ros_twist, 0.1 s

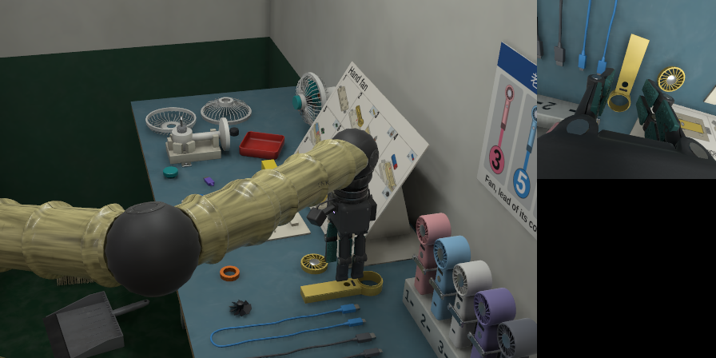R 696 -566 73, 0 0 -100, 37 93 0, 48. Base. Camera -120 -1375 929, 53 68 -51, 79 -61 2

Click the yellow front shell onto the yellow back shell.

twist: {linear: {x: -0.003, y: 0.008, z: -0.092}, angular: {x: 0.00, y: 0.00, z: -0.04}}
gripper: {position: 0.048}
cmd_vel: {linear: {x: 0.000, y: 0.000}, angular: {z: 0.00}}
